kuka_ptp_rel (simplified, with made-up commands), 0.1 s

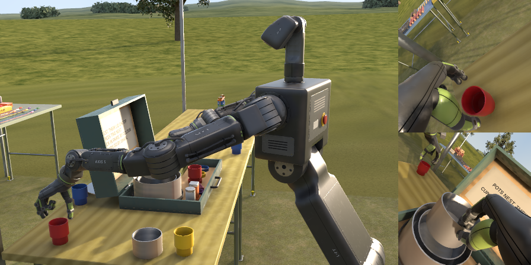R joints 75 34 -91 106 36 -31 46, 512 37 180, 26 31 -91, 58 71 41, 0, tips 15 38 124, 24 51 126, 7 53 126, -10 42 56, -22 42 51. L joints 60 54 -60 54 60 -49 22, 615 530 100, 0 0 -100, -93 -35 0, 76, tips 15 -1 124, 24 -92 126, 6 -92 125, -10 -40 66, -21 -39 59. Torso joints 444. Base. Camera -430 1301 668, 52 -82 -24, -85 -53 -2

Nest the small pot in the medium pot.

R: GRIP(0.4)
L: GRIP(75.3)
